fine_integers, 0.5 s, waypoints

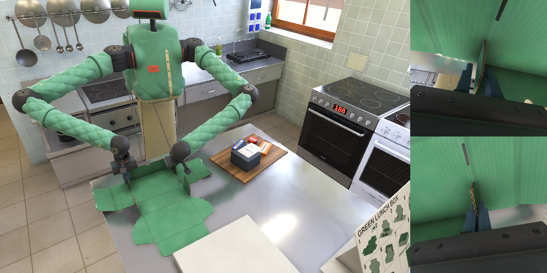R 721 -333 42, 0 0 -100, 13 -99 0, 2. L 692 -101 42, -56 -8 -82, 13 -99 1, 24. Base. Camera 1715 -339 938, -76 31 -57, 37 93 1
72114,-33344,4224,-31332,-2002,1,223,69169,-10121,4215,29485,1888,-9165,2421,0,0,0

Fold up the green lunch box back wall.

72071,-33357,3838,-31306,-1963,33,42,74214,-9213,8026,29326,1908,-9725,4022,-5,-2,1
